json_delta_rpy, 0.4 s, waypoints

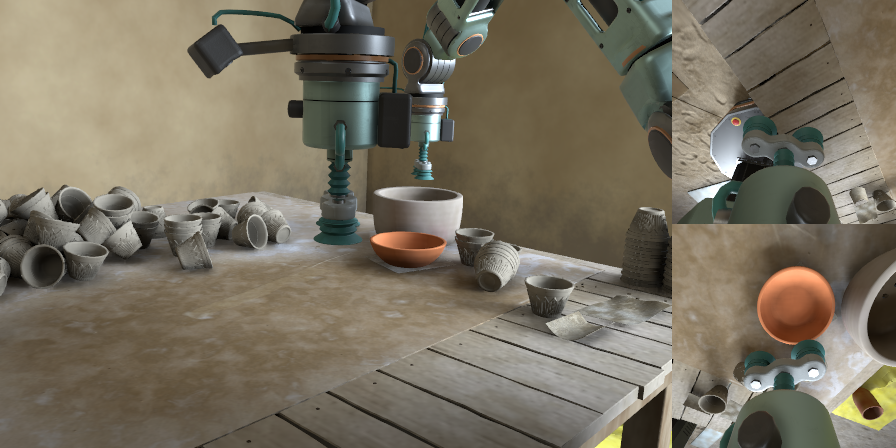R 315 -673 161, 0 0 -100, 0 -100 0, 40. L 459 -13 216, 0 0 -100, 0 -100 0, 40. Camera 460 443 323, 0 -98 -22, -100 0 2

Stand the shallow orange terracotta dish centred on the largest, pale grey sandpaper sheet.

{"done": true}
